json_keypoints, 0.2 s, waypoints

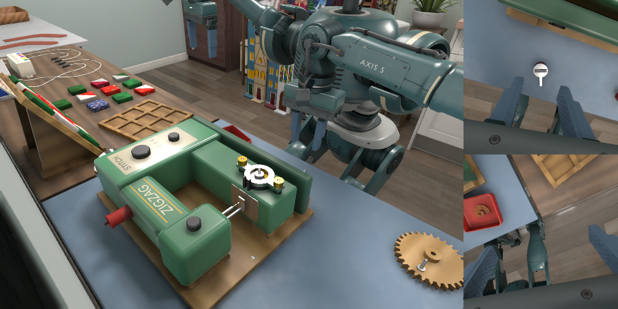R 347 -230 236, 0 0 -100, 0 -100 0, 110. L 310 174 127, 1 0 -100, 30 -95 0, 42. Base. Camera 723 543 471, -42 -69 -58, -85 53 -1
{"right": {"points": [347.0, -229.9, 356.3, 346.9, -164.9, 236.3, 347.0, -294.9, 236.3]}, "left": {"points": [309.2, 173.8, 247.2, 319.2, 144.8, 127.2, 300.8, 203.6, 127.3]}, "base": [0.0, 0.0, 0.000]}

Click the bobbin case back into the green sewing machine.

{"right": {"points": [347.1, -229.9, 356.4, 347.0, -164.8, 236.4, 347.1, -294.8, 236.4]}, "left": {"points": [299.0, 169.4, 198.2, 312.3, 141.2, 78.4, 285.4, 196.6, 78.1]}, "base": [-0.1, 0.0, 0.000]}
